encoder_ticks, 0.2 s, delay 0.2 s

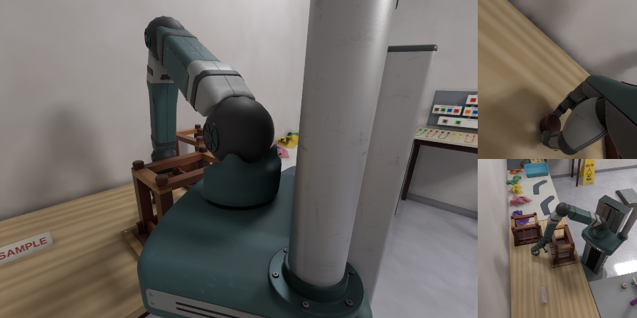R joints 40 54 110 -21 0, 484 -339 817, 0 0 -100, 76 -64 0, 12, tips 15 28 124, 15 66 125, 7 44 69. Torso joints 701. Base. Camera -32 363 1267, 23 -91 -33, -97 -25 0
2506,2657,3304,1809,2046,12,15,28,124,15,66,125,7,44,69,701,0,0,2048

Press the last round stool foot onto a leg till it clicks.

2506,2650,3307,1812,2046,0,16,39,121,17,55,122,7,44,65,701,0,0,2048
